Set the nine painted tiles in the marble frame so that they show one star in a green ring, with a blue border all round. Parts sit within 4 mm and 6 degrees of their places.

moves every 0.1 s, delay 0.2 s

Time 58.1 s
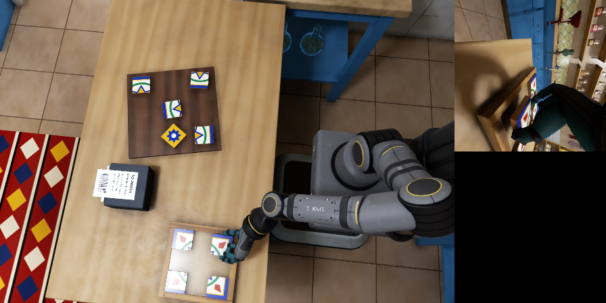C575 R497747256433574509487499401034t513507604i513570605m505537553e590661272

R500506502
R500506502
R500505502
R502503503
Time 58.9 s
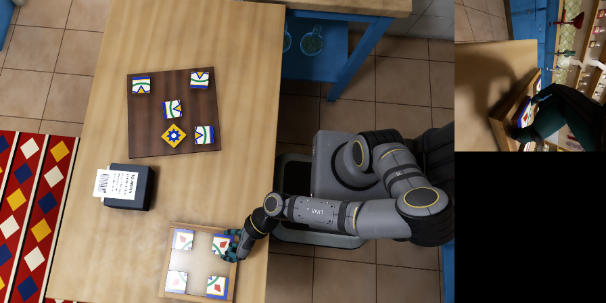C575 R498750256431572509487500401034t513508604i513570605m505537553e590663269

hold
R500499501
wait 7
R500499501500500499500t500508500i501490500
R501500502500500498500t500503500i500496500
Rt500499500i500501500
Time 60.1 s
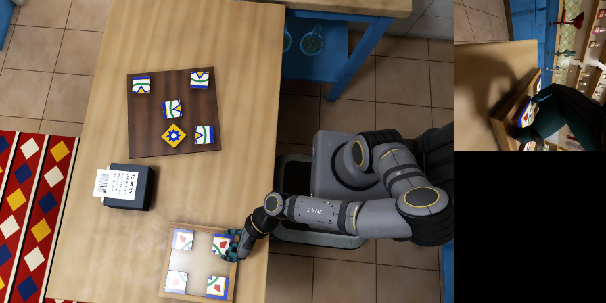C575 R498750256431572509487500401033t513508604i513571605m505537553e590663269

Rt500499500i500501500
Rt500498500i500501500
R500499501t500497500i500501500
Rt500494500i500504500m500500501
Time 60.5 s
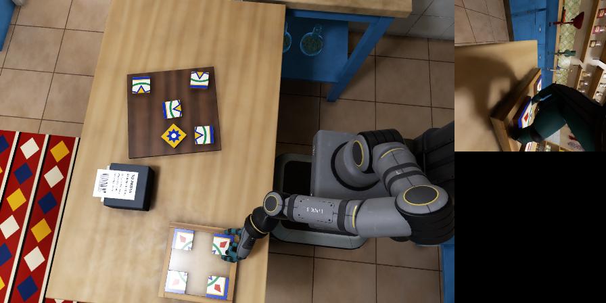C575 R498751257433573509487500401035t512507604i512573605m505537553e589663270

Ri500505500m500499505
Ri500503500m500500505
Rm500500505
R500493501m500500505
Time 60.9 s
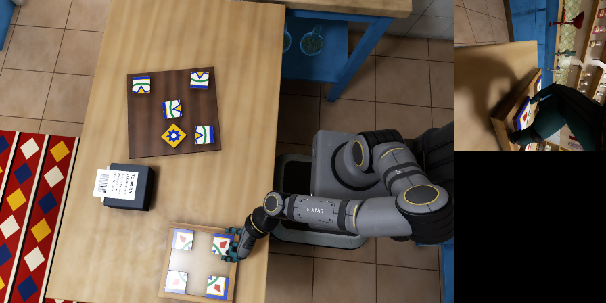C575 R499751257433573509487500401042t512503605i512577605m505537554e589663270

R499487503500501500500t500499500
R493482515500506500500m500500503
R487482530500511500500
R480484544500516500500e497492512
